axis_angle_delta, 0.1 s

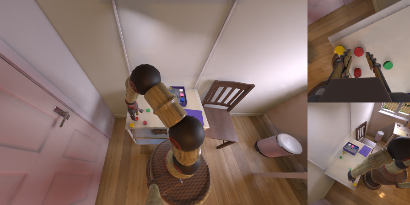R 518 152 61, 0 1 -100, 73 -69 0, 50. Base. Camera 44 166 950, 52 -22 -83, -38 -92 0

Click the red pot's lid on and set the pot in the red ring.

position: 0.0 0.0 -1.3; rotation: 0.96 -0.16 0.21 0.1
base: 0.0 0.0 0.0
